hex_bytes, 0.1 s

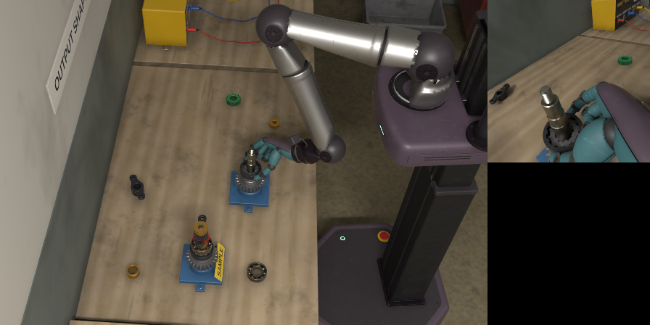R 55 1433 1117, -68 67 -30, -40 0 92, 37, tips 15 10 124, 15 79 125, 6 45 62, -10 43 56, -22 42 51. Base. Camera 1536, 2 78 62, 100 -2 0

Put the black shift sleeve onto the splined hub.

7D77FB822800800800C63800800800800800800800800800800800800800800800800800800
